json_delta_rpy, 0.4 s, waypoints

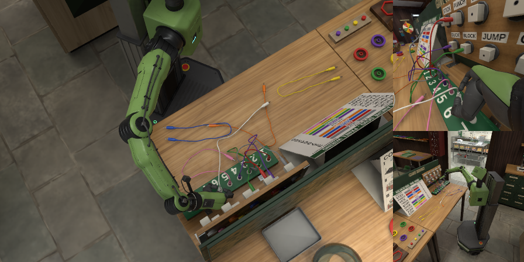R 469 -501 874, -5 62 -78, 100 9 1, 8, tips 18 30 106, 18 64 107, 7 43 69, -10 41 60. Base. Camera 653 -866 2512, -21 30 -93, 90 44 -6

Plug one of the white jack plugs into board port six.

{"arm": {"position": {"x": -0.6, "y": 0.6, "z": 2.7}, "rotation": {"roll": -0.2, "pitch": 0.5, "yaw": 0.5}, "thumb": {"thumb_x": -0.3, "thumb_y": -0.2, "thumb_z": 0.2}, "index": {"index_x": 0.0, "index_y": 0.2, "index_z": 0.0}, "middle": {"middle_x": -1.0, "middle_y": 1.0, "middle_z": 5.0}, "ring": {"ring_x": 0.0, "ring_y": -1.0, "ring_z": 5.0}}}
